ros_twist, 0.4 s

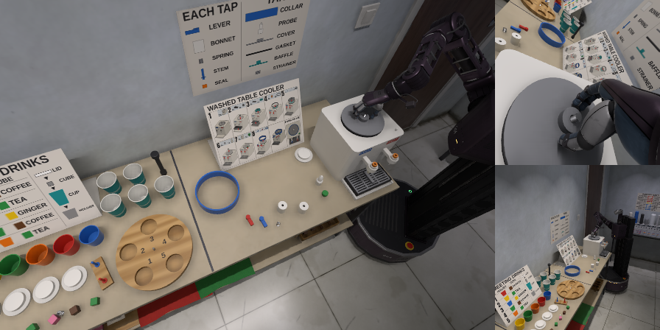R 494 75 251, 0 0 -100, 97 23 0, 48, tips 13 9 105, 20 70 105, 5 70 105, -8 34 55, -18 33 50. Base. Camera 708 886 988, 16 -51 -85, -94 -33 2

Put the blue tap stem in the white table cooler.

twist: {linear: {x: -0.001, y: 0.000, z: 0.074}, angular: {x: 0.00, y: 0.00, z: 0.00}}
gripper: {position: 0.050}
thumb: {thumb_x: 0.000, thumb_y: 0.006, thumb_z: -0.001}
index: {index_x: 0.000, index_y: 0.000, index_z: 0.000}
middle: {middle_x: 0.000, middle_y: 0.000, middle_z: 0.000}
ring: {ring_x: 0.000, ring_y: 0.000, ring_z: 0.000}
little: {little_x: 0.000, little_y: 0.000, little_z: 0.000}
cmd_vel: {linear: {x: 0.000, y: 0.000}, angular: {z: 0.000}}
